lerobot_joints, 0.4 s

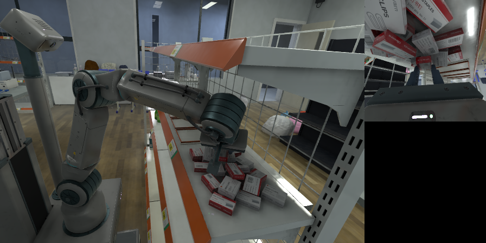R joints 16 13 -25 84 50 90 77, 526 -145 1011, 39 58 -71, -85 52 -5, 30. Torso joints 257. Base. Camera 290 -561 1280, 22 90 -38, 98 -21 5
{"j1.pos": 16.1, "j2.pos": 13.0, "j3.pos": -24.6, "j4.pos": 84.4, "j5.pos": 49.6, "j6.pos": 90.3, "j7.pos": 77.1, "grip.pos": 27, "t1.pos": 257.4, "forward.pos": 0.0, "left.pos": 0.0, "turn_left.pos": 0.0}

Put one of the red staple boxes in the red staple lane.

{"j1.pos": 11.6, "j2.pos": 8.6, "j3.pos": -22.1, "j4.pos": 85.1, "j5.pos": 46.8, "j6.pos": 90.9, "j7.pos": 81.4, "grip.pos": 20, "t1.pos": 257.4, "forward.pos": 0.0, "left.pos": 0.0, "turn_left.pos": 0.0}
